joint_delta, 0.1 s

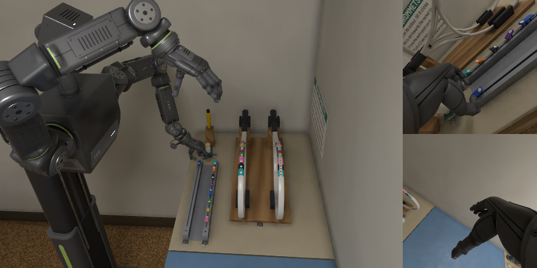R joints 161 31 -125 90 -60 76 -134, 484 -142 722, 0 0 -100, 100 0 0, 81, tips 13 -10 103, 18 89 104, 3 90 105, -11 90 102, -24 88 86. L joints 50 81 -124 101 -46 -34 142, 302 439 55, 6 0 -100, -99 -9 -6, 15, tips 14 -20 91, 14 -59 92, 5 -36 62, -8 -34 55, -18 -33 50. Torso joints 891. Base. Camera 683 -836 1097, -23 80 -56, 97 22 -8

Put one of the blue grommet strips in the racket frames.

L476466501463482486536495t501496498i500504499m500500499r500500499l500500499 B500500500
